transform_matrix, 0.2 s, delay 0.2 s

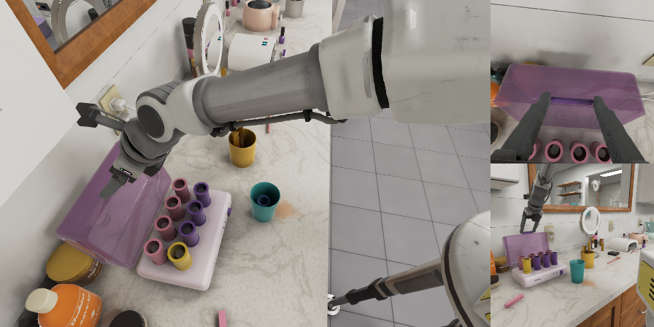R 583 551 1083, 45 44 -78, 71 -71 0, 60. Camera 223 501 1484, 51 -34 -79, -54 -84 1
matrix: 0.548 0.707 0.447 0.583 0.552 -0.707 0.443 0.551 0.629 0.004 -0.777 1.083; gripper: 0.060

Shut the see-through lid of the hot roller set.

matrix: 0.543 0.707 0.452 0.573 0.544 -0.707 0.451 0.541 0.639 0.001 -0.769 1.085; gripper: 0.057
